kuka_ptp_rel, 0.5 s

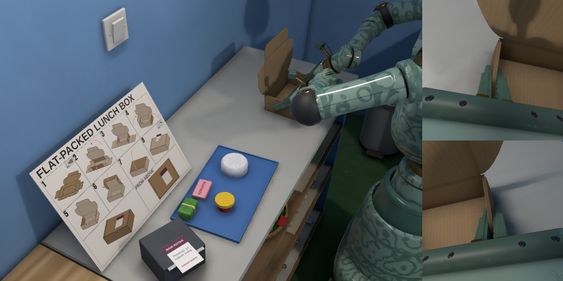R joints 66 30 -94 114 41 -102 125, 503 -94 30, 73 -2 -68, -2 -100 0, 5. L joints 77 31 -105 114 42 -94 127, 512 103 35, 73 -1 -68, -3 -100 -1, 6. Torso joints 315. Base. Camera 60 1347 971, 38 -66 -64, -87 -50 0

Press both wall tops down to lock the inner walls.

R: PTP_REL {A1 -0.29, A2 -0.69, A3 -0.59, A4 -1.50, A5 1.22, A6 -3.32, A7 -1.47}
R: GRIP(19.3)
L: PTP_REL {A1 0.10, A2 -1.01, A3 -0.89, A4 -1.24, A5 1.89, A6 -3.70, A7 -1.07}
L: GRIP(18.6)
